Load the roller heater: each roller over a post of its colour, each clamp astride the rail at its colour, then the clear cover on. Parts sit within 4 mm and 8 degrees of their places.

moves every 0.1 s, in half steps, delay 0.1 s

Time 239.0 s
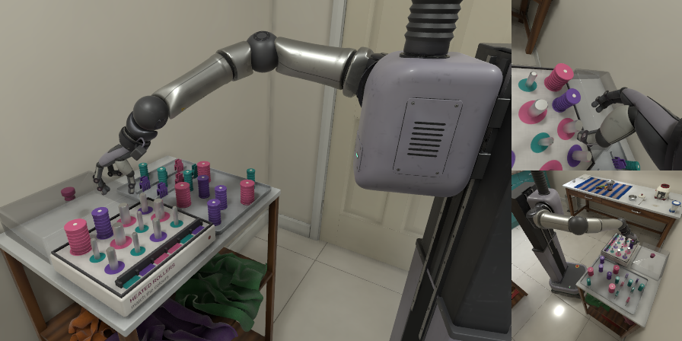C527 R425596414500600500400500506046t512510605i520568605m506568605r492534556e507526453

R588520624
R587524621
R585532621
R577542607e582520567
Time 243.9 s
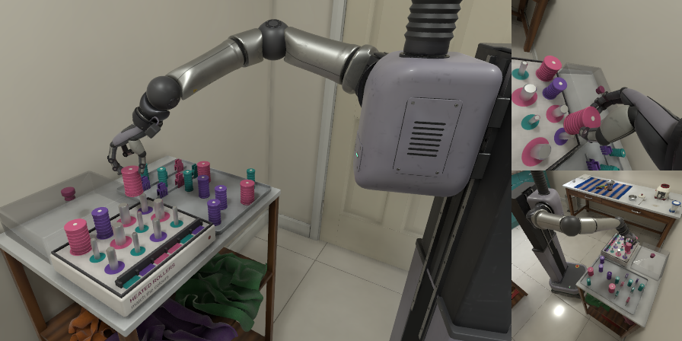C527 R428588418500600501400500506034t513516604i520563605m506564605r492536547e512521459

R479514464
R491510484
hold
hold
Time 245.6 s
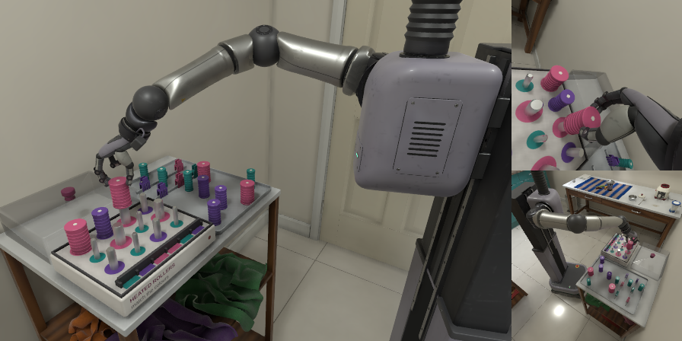C527 R424592412501600501400501506034t513516604i520563605m506564605r492536547e507523451

R503546499
R503552499
R501550498
R501538498
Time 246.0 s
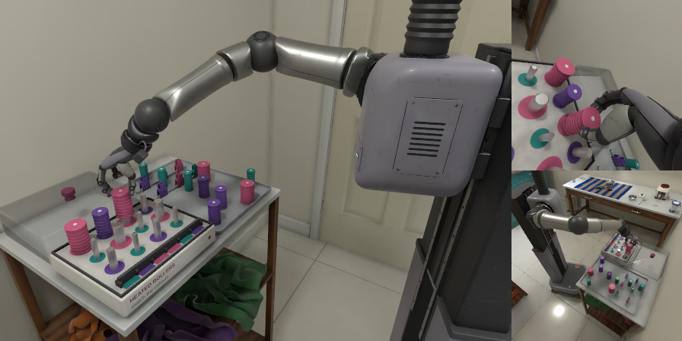C527 R424599412501600502400501506034t513516604i520563605m506564605r492536547e506526450

R502526496t501513497i499494499m500494498
Rt500504500i500498500m500498500
Rt500499500i500501500m500501500
R503502499t500498500i500502500m500502500
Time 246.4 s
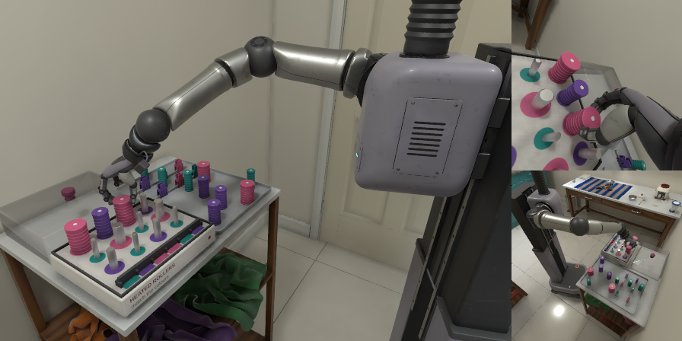C527 R424603412501600502400501506036t513515605i520563605m506564605r492536547e505529449

Rt500497500i500503500m500503500
Ri500503500m500503500
R501498498
Rt500498500m500501500r500499504
Rt500499500
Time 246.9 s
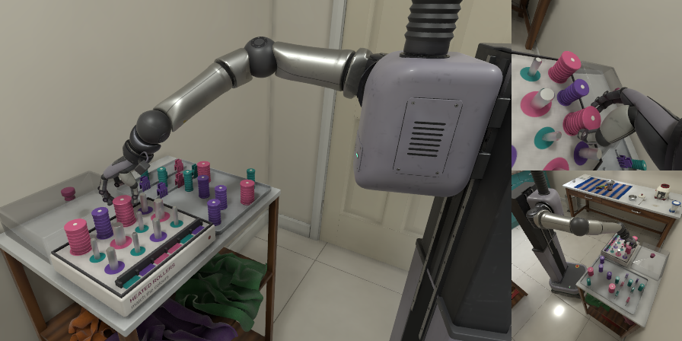C527 R424604412501600502400501506042t513512605i520567605m506568605r492536547e505529449

Rr500499504
Rr500499504
Rr500499504
hold
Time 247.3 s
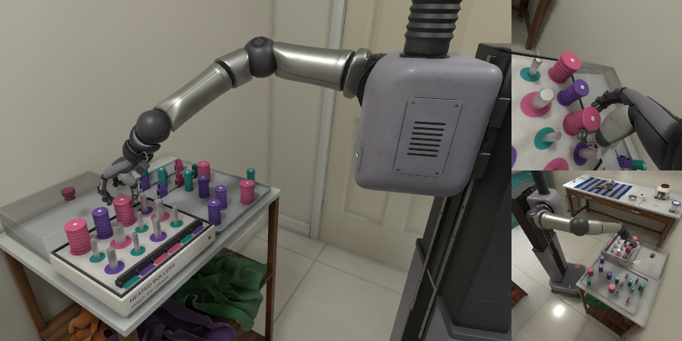C527 R424604412501600502400501506044t512511605i520567605m506568605r492534552e505529449

Rr500500502
hold
R503490499
R503476499
R511456501t500503500i500499500m500499500
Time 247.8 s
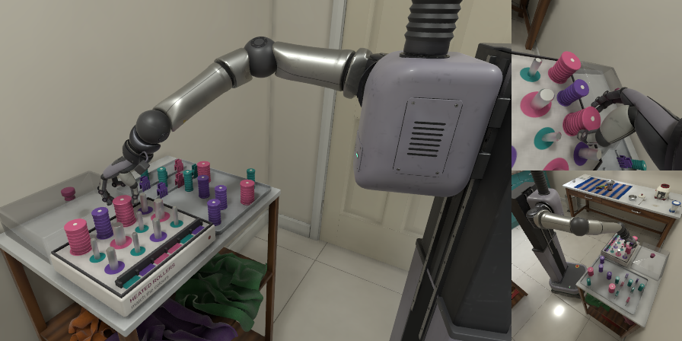C527 R424603412501600502400501506044t512511605i520567605m506568605r492534555e505529449

R524440506t501508499i499496500m499496500r500500499
R551442514t500503500i500499500m500499500r500499500
R583464527t500508499i500495500m500495500r500500499e548464567
R613490535t500498500i501500500m500499500r500500501e564476584
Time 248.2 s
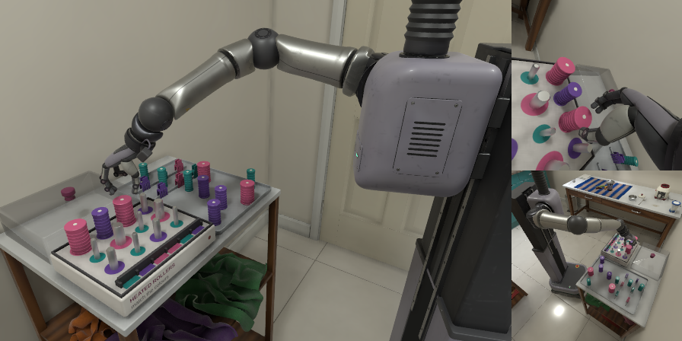C527 R427596413501600502400501506036t513516604i520565605m505565605r492534555e507524453

R630510540497500501500t500498500
R637520541i500502500
R638526542
R638532542
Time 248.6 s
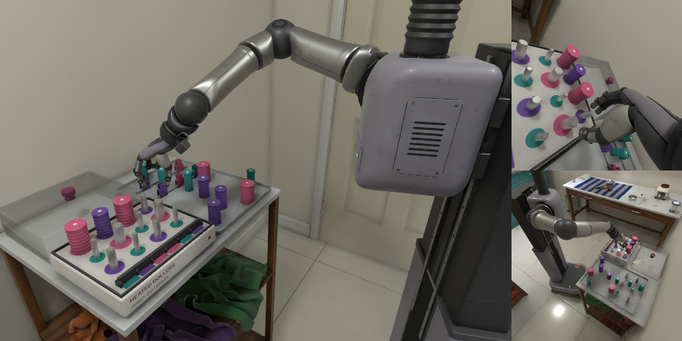C527 R446596420500600501400500506037t513515604i520564605m505564605r492534556e518521467

R635542541498500499500
R620548535e580538559
R593554525e560540544
R562550515e538536527
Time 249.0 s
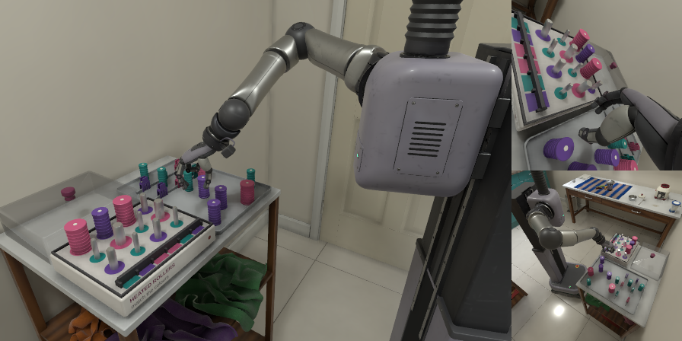C527 R467602427500600500400500506037t513514604i520565605m505564605r492534556e532524479

R535538507
R517524502
hold
hold
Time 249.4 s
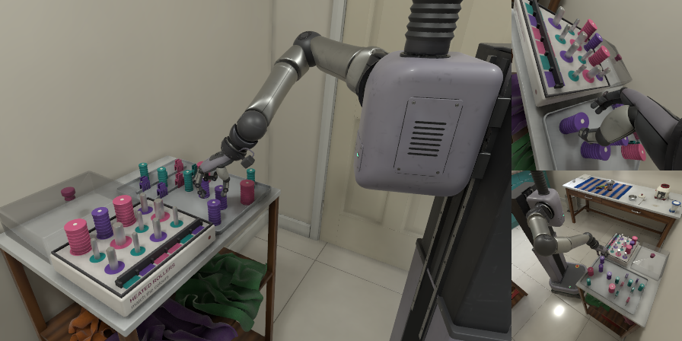C527 R475609429500600500400500506037t513514604i520565605m505564605r492534556e537528482

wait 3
R499500497
R496500498
hold
hold
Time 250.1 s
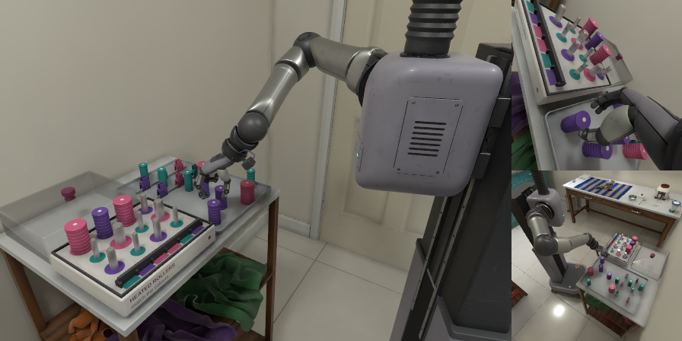C527 R475609429500600500400500506037t513514604i520565605m505564605r492534556e537529482

hold
hold
R501510498
R501524498
R501532498
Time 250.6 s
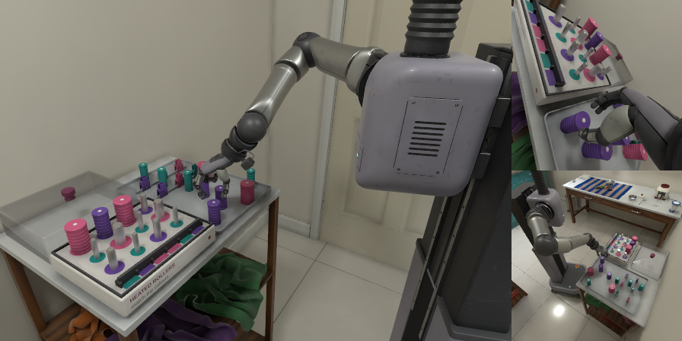C527 R475610429500600500400500506037t513514604i520565605m505564605r492534556e537529482

R499532497t500504500i500496500m500496500
R499522497t500505500i500495500m500495500
R499514497t500505500i500495500m500495500
Rt500504500i500495500m500495500
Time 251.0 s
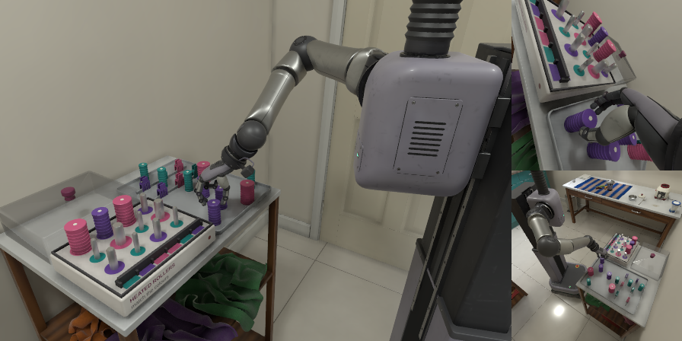C527 R475615429500600500400500506032t513517604i520562605m505561605r492534556e535531481

Rt499500500i500499500m500499500
Rt500507499i499497499m500498499r500500499
Rt501514497i499495499m500495498r500500497
Rt502518495i499493498m500493497
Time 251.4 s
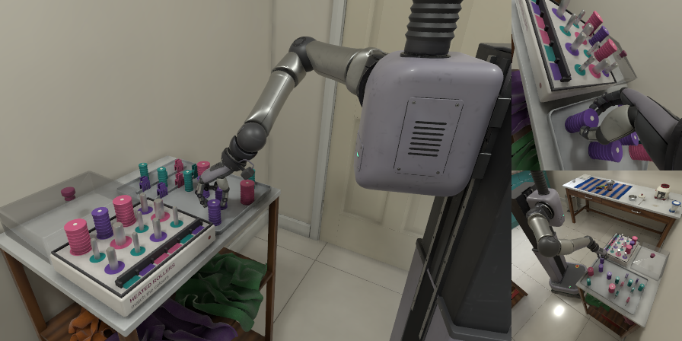C527 R475615429500600500400500506029t512518605i520560605m505559605r492534556e534531481

R501500498t502516496
Rt502516496i499491498m500491498r500500498
Rt501516496r500500498
R501492498r500500498
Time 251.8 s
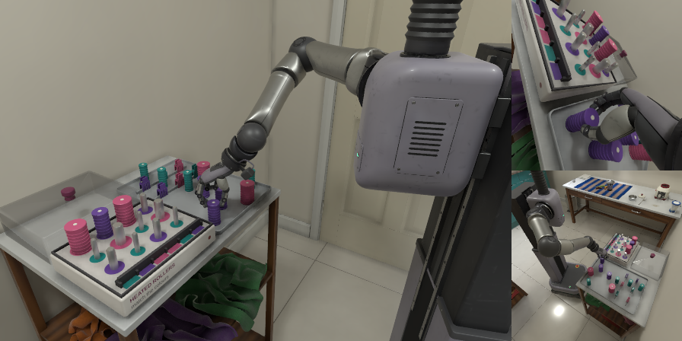C527 R475616429500600500400500506027t513520604i520560605m505559605r492534553e534531481

R501476498r500500498
R495448497
R484412496r500500498e521458507
R458398493
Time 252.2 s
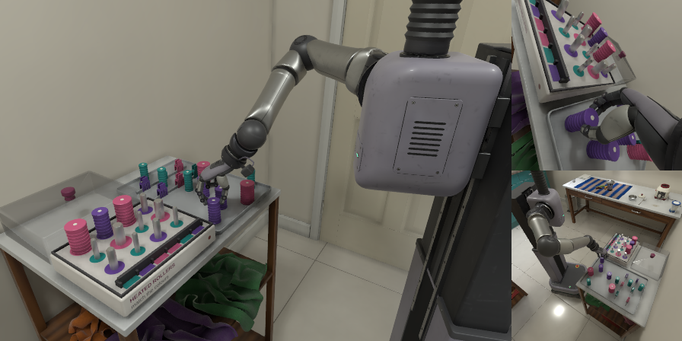C527 R475613429500600500400500506026t513520604i520559605m505559605r492534550e535530481

R426402490
R396420487m500492497r500501498
R372434486e434462449
R361444484
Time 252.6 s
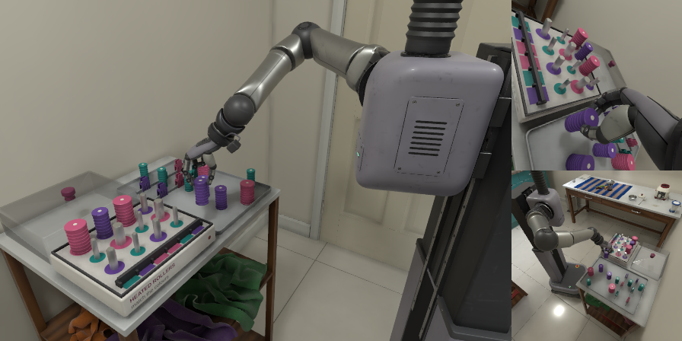C527 R466598428500600500400500506026t513520604i520559605m505559605r492534548e533521479

R357450482
R368462484r500501499
R386478484
R415492489
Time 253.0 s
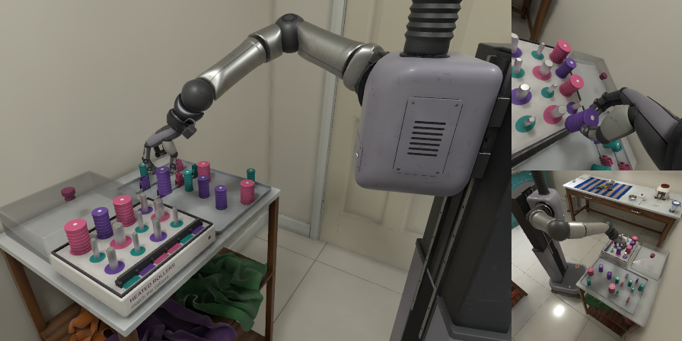C527 R443590426501600500400501506026t513520604i520559605m505559605r492535547e521517468

R449504493
R475506496
hold
hold
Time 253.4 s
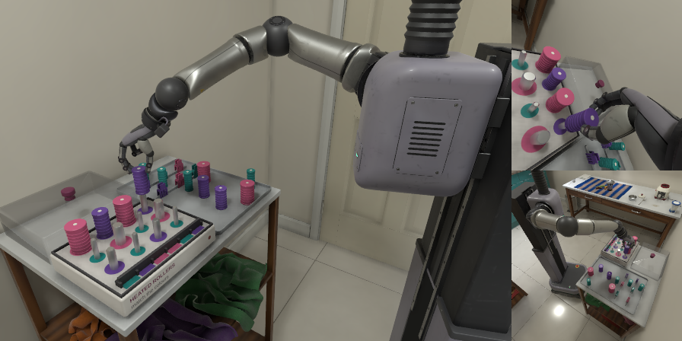C527 R432590425501600500400501506026t513520604i520559605m505559605r492536546e515519462

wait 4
R504498497
hold
hold
hold
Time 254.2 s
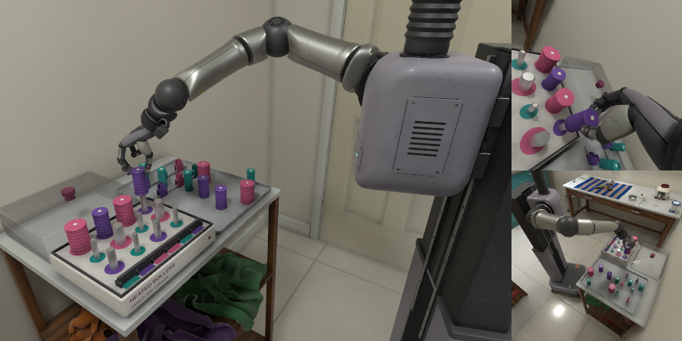C527 R432590425500600500400500506026t513520604i520559605m505559605r492536546e515519462

R501500498502500501500
R501504498504500502500
R504512497
R504520497
R502534496
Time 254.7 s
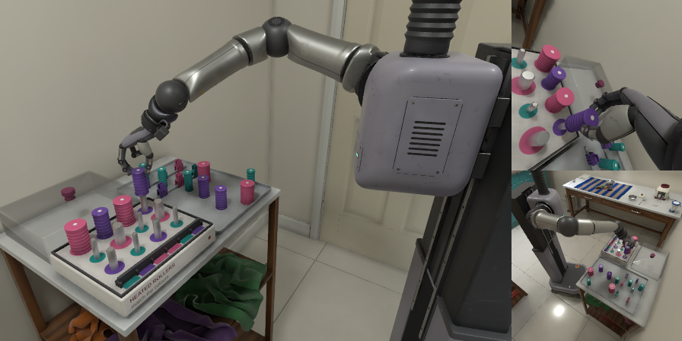C527 R432591425500600501400500506026t513520604i520559605m505559605r492536546e514519462

R501546498
R501554498
R501552498e490532497
R501538498
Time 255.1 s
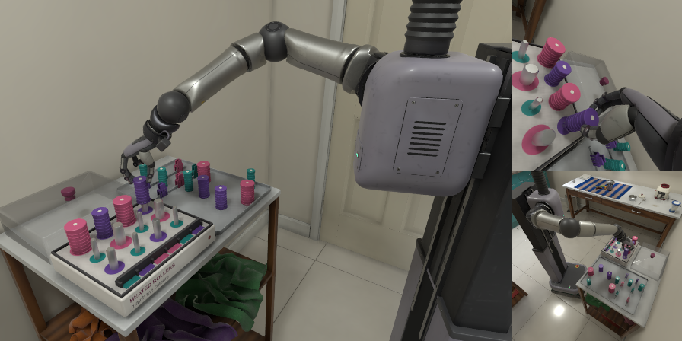C527 R432598425500600502400500506026t513520604i520559605m505559605r492536546e513522461

R501524498t501512497i499494499m500494498
R502512496t500504499i500498499m500498499
R502506496t500499500i500501500m500501500
Rt500498500i500502500m500502500
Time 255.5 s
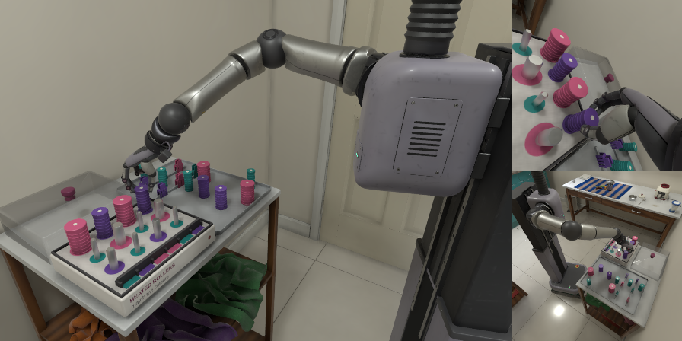C527 R432603425500600502400500506027t513519604i520559605m505559605r492536546e512526461

Rt500497500i500503500m500503500
Ri500503500m500503500
Ri500502500
Rm500502500r500499504
Rm500501500
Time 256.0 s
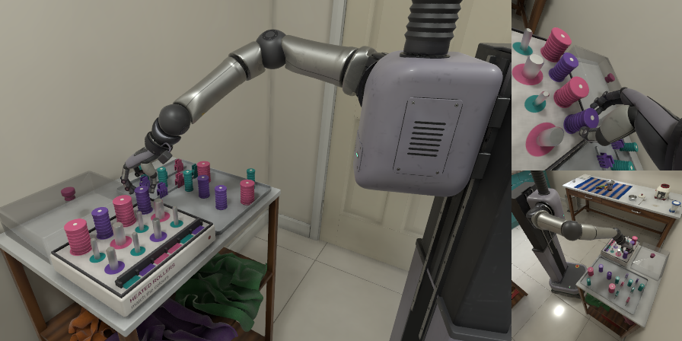C527 R432604425500600502400499506034t513516604i521563605m505563605r492536546e512526461

Rr500499504
Rr500499505
Rr500499505
Ri499500500
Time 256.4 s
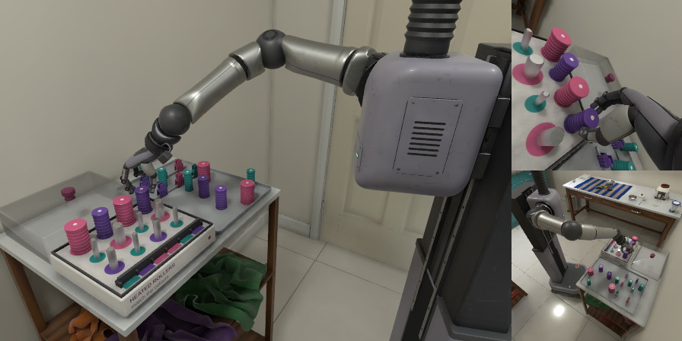C527 R432604425500600502400500506035t513516604i521563605m505564605r492534551e512526461

hold
hold
R501482498
R502468501t500502500i500498500m500498500
R507456508t500504500m500497499
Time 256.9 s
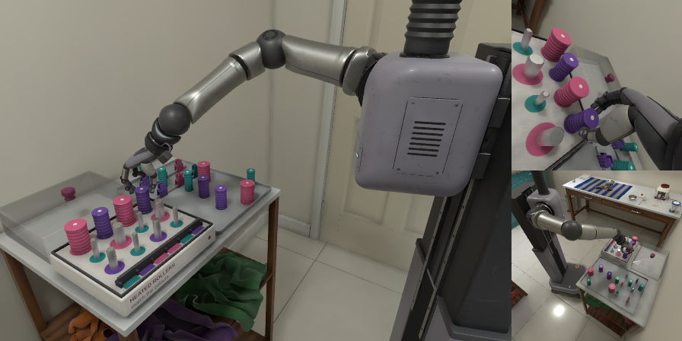C527 R432603425500600502400500506035t513516604i520563605m505564605r492534555e512526461

R513456523t500502500m500498500
R524468553t500505499i500498500m500497499
R536482585t500499500i500499500m500500501
R545496610498500499500e570502569
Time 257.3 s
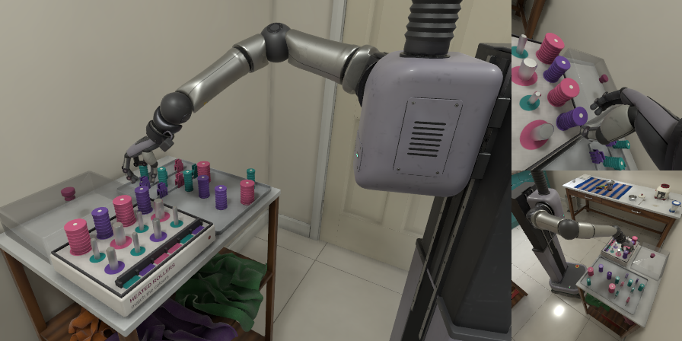C527 R433597429500600502400499506030t513519604i520561605m505561605r492534555e515522464

R552508623m500501500e578508571
R554516629e581518569
R554522629
R553532626
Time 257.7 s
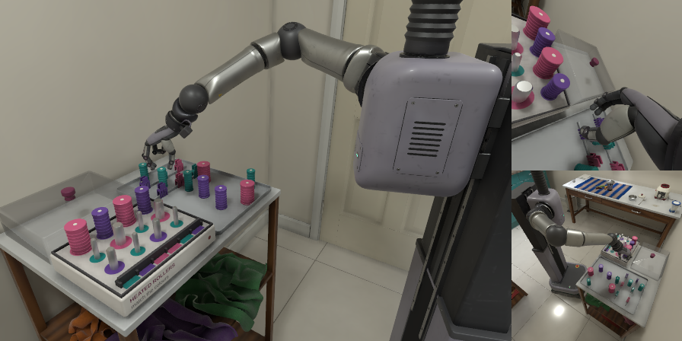C527 R441597448500600501400500506031t513518604i520561605m505561605r492534555e527523475

R550540618
R541548597500500500500
R531550569
R517542541
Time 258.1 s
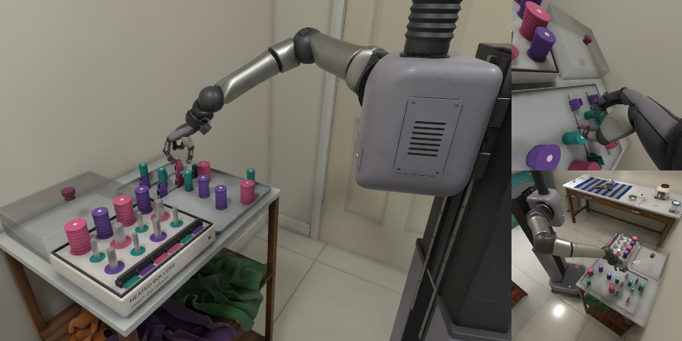C527 R448603467500600500400500506031t513517604i520561605m505561605r492534555e537526482

R508528518
R503516506
R501506498500500500500
R501500498
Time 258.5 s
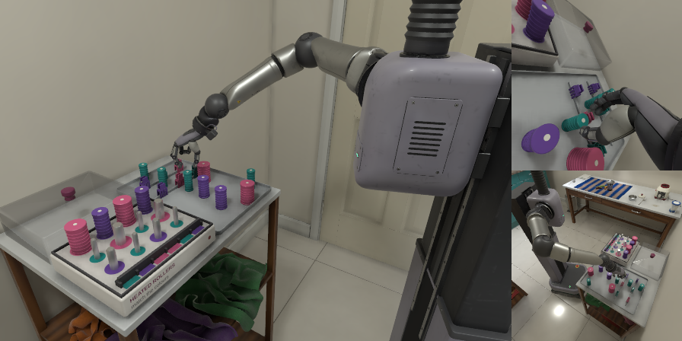C527 R451609472500600500400500506031t513517604i520561605m505561605r492534555e538529483

hold
hold
hold
R499510497
R499522497
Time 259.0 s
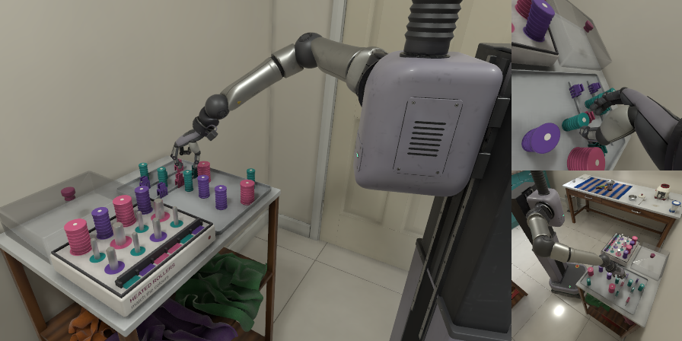C527 R451610472500600500400500506031t513517604i520561605m505561605r492534555e538529483

R499530497
R501530498t500504500i500497500m500497500
R501522498t500505500i500496500m500496500
R501514498m500496500
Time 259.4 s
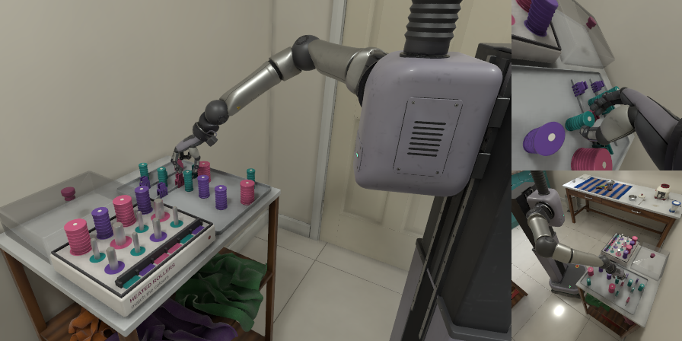C527 R450614472500600500400500506028t513519604i520559605m505560605r492534555e536530482

Rt500504500i500496500m500496500
R501502498t500499500i500501500m500496500
Rt499500500i500501500m500501500
Rt500507498i500498499m500498499
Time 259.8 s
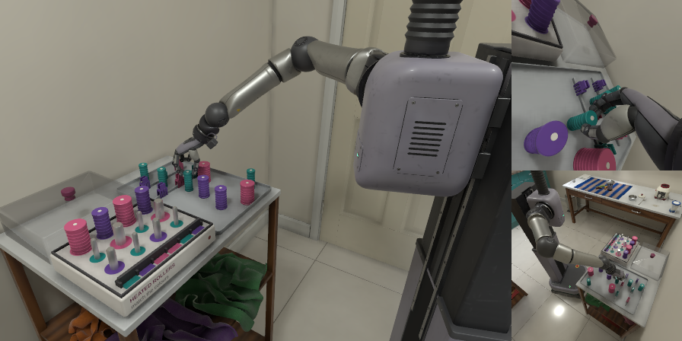C527 R450615472500600500400500506023t513521604i520557605m505556605r492534555e536531482

Rt501514497i499494499m500496499r500500498
Rt501509498i500495499m500496499
Rt501509498i499495499m500495498r500500497
Rt501509498i499494499m500494498
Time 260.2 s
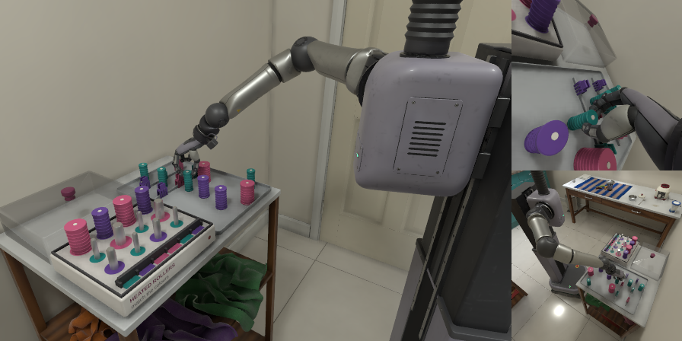C527 R450616472500600500400500506021t513523604i520557605m505557605r492534553e536531482

R499490497t501511498i499493499m500493498r500500498
R501476498t501511497r500500498
R499448493t501512497r500500498
R498418487t501513496r500500498e525472509
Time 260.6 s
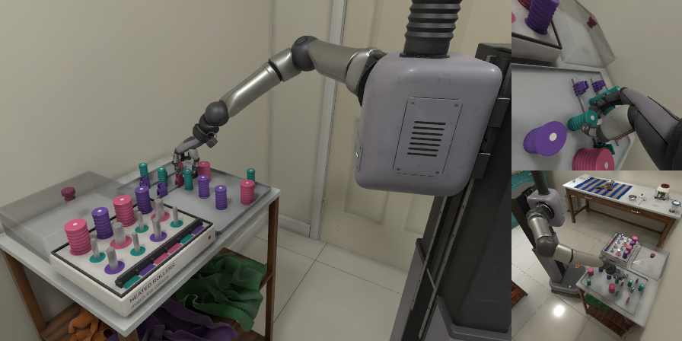C527 R450614472500600500400500506021t513523604i520556605m506556605r492534551e536531482

R493398467500498500500r500500498e522464505
R482394440500496500500r500501498e505462496
R473406411500492500500i499493498e483460484
R465422388500490500500t501513496m499493497r500501499e461462472
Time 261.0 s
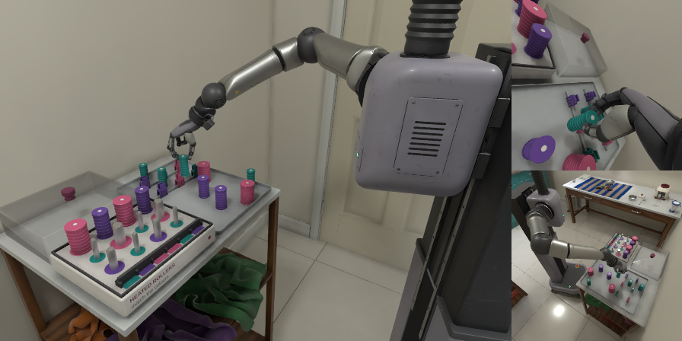C527 R449599467500600500400500505020t513523604i520556606m506556605r492534548e539526483

R461438374501490498500t501514496r500501499e447466463
R459452369501490498500
R457462364500488500500t501515496
R457470361500488500500i499493498r500501499
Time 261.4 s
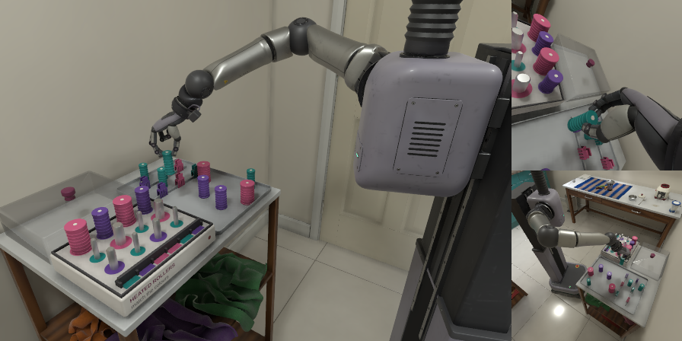C527 R442589447500600500400500499020t513523604i520556605m505556605r492535547e531520477

R457478361500488500500
R457482361500488500500m500493497
R457486361499488502500
R458486359499488502500
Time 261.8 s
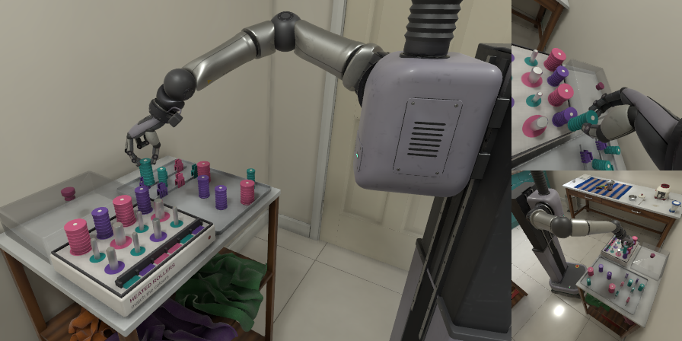C527 R435586426500600500400500493020t513523604i519556605m505556605r492536547e520516467

R458490359499488502500
R458492359500490500500
R458500359500490500500
R458506362500490500500
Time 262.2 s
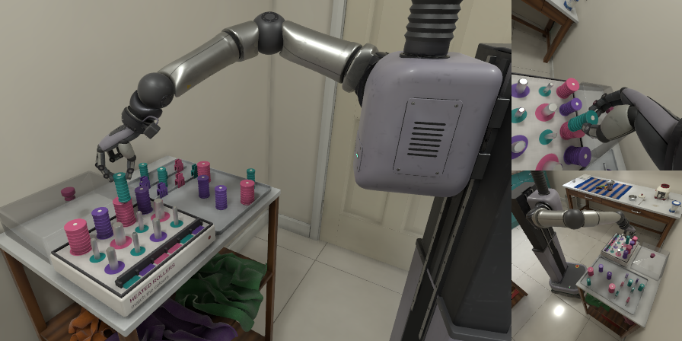C527 R428584403500600500401500487020t513523604i519556605m505556605r492536547e509516452

R462516375499490502500
R471526398499490502500
R481528429
R490524459
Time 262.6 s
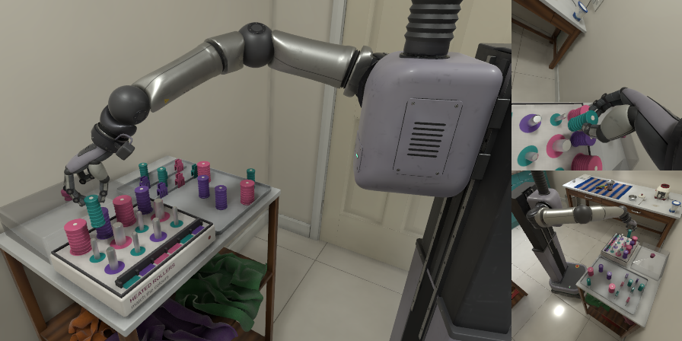C527 R422587384500600500402500481020t513523604i519556605m505556605r492536547e501521436

R496516482
R499508493
hold
hold
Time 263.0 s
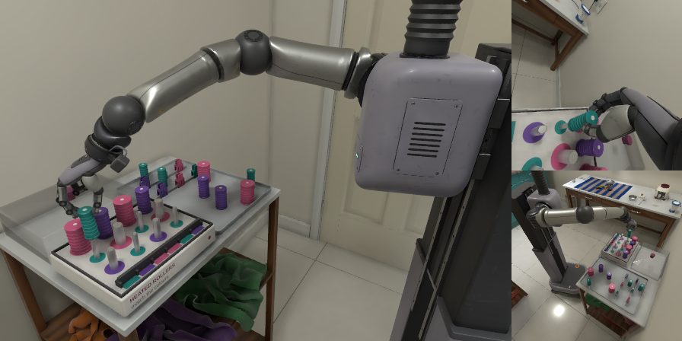C527 R421590381500600500402500480020t513523604i519556605m505556605r492536547e500524431

Rt500516495i499492497m500493498
hold
hold
R501498498496500500500
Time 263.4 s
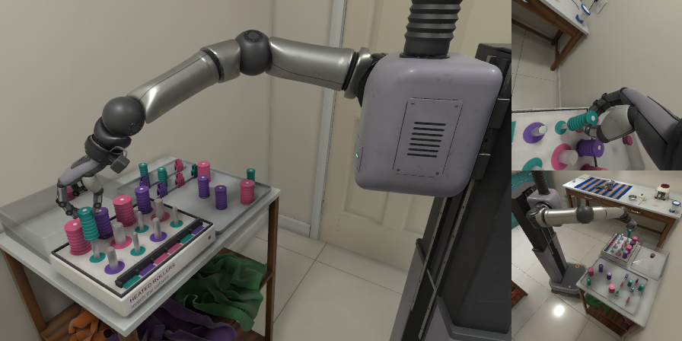C527 R421590381500600500402500480020t511523604i519555605m505556605r492536547e500524431

R501498498492500498500
R501502498
R500506500496500500500
R503512499
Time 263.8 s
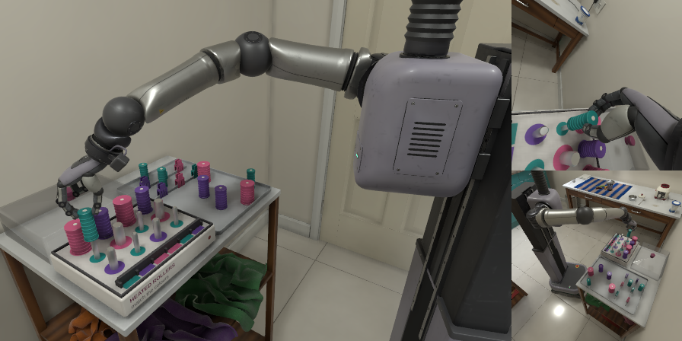C527 R421591381501600497402500480020t511523604i519555605m505556605r492536547e500525432

R503520499
R503534499t503515495
R503550499
R501558498t503514496m500492497
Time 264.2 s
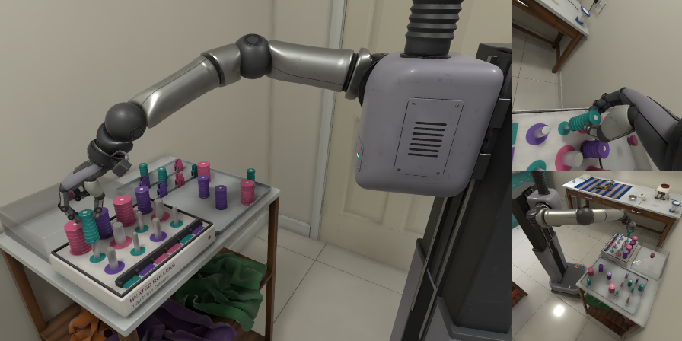C527 R421594381500600496402499480017t512525603i519554604m505555605r492536547e499527432

R500560500
R500552500
R500540500t500510497i499494499m500496499
Rt500504499i500498500m500499500
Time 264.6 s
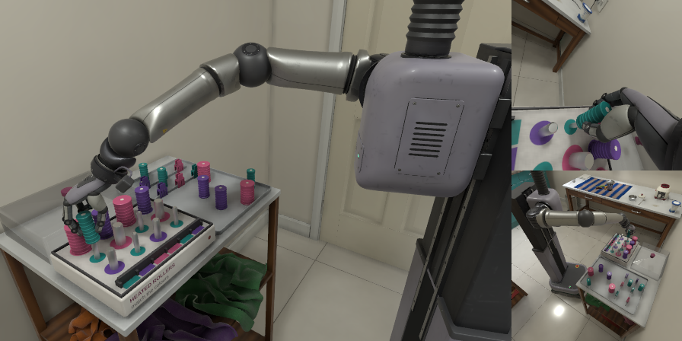C527 R421601380500600496402499480017t514525604i520555604m505553604r492536547e499531431

Rt500499500i500501500m500501500
Rt500498500i500502500m500503500
R503498499t500498500i500502500m500503500
hold
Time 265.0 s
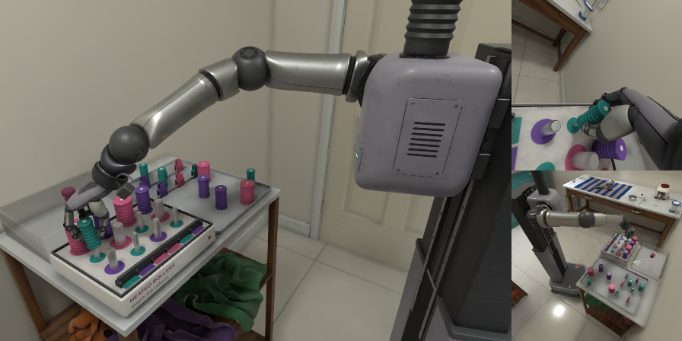C527 R421604381500600496402500480021t513523604i520557605m505555604r492536547e499532430

hold
Rt500499500m500501500r500499501
hold
hold
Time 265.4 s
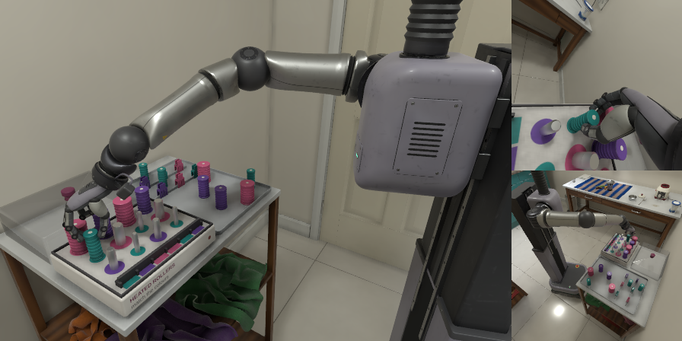C527 R420604381500600496402500480024t513521604i520557605m505558604r492536547e499532430

hold
hold
R502480501
R505464507t500496500i500504500m500504500r500500501
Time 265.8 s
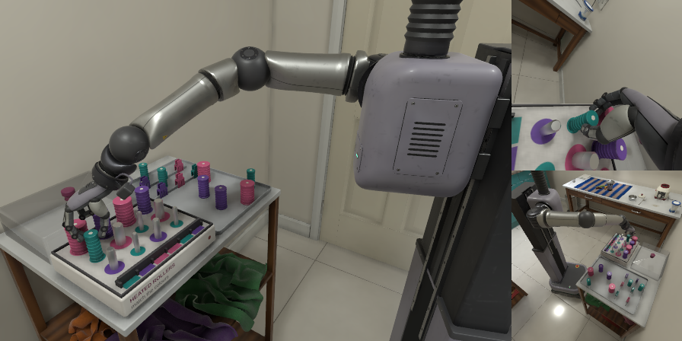C527 R420604381500600496402500480024t513521604i520557605m505558604r492535547e499532430

R514448528500504500500t500490500i500510500m500510500r500499504
R525446554500506500500r500499505
R536460590502510501500i500507500r500499505
R546480618503512499500m500503500r500499504e541462601
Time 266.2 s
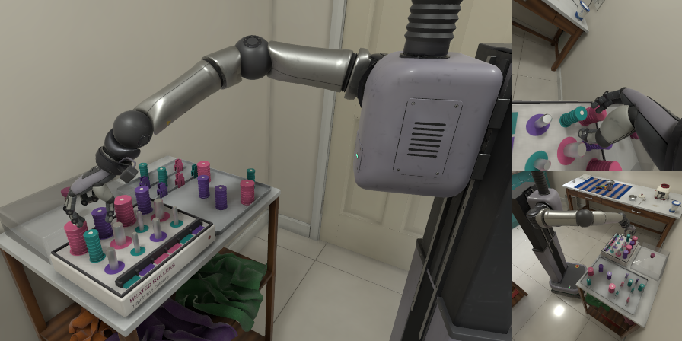C527 R422597386500600496402499482041t513512604i520566605m505567605r492534551e500527435

R553496635503514499500t500498501m500501501
R556504641501516498500r500500502
R558508642501516498500
R559508640501516498500
